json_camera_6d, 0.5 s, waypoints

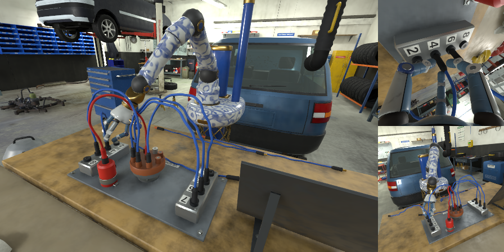R -326 47 695, -55 83 11, -68 -37 -63, 25, tips 0 -20 146, 17 11 146, -17 11 147. Base. Camera 432, 3 -92 -39
{"arm": {"position": [-0.326, 0.047, 0.695], "rotation": [0.482, 0.426, -0.766, -0.681, -0.368, -0.633], "gripper": 0.025, "thumb": [0.000, -0.020, 0.146], "index": [0.017, 0.011, 0.146], "middle": [-0.017, 0.011, 0.147]}, "base": [0.000, 0.000, 0.000]}

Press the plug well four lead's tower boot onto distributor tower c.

{"arm": {"position": [-0.307, 0.007, 0.739], "rotation": [0.550, 0.508, -0.663, -0.654, -0.231, -0.720], "gripper": 0.027, "thumb": [0.000, -0.021, 0.147], "index": [0.019, 0.011, 0.146], "middle": [-0.018, 0.011, 0.147]}, "base": [0.000, 0.000, 0.000]}
